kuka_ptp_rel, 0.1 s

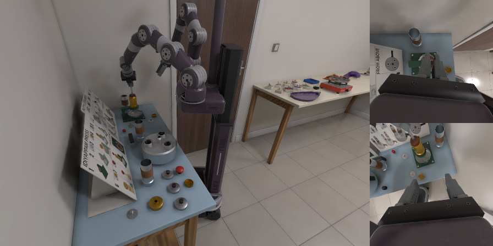R joints 56 -19 46 123 62 37 54, 302 -334 318, 53 16 -83, 29 -96 -1, 67. L joints -34 52 1 82 57 30 88, 492 -213 265, 11 -58 -80, -98 -19 0, 11. Torso joints 781. Base. Camera 104 1021 690, -1 -86 -52, -100 0 2

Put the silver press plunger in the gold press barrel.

L: PTP_REL {A1 -0.03, A2 0.22, A3 0.10, A4 -0.15, A5 0.23, A6 -0.10, A7 -0.24}
L: GRIP(0.0)
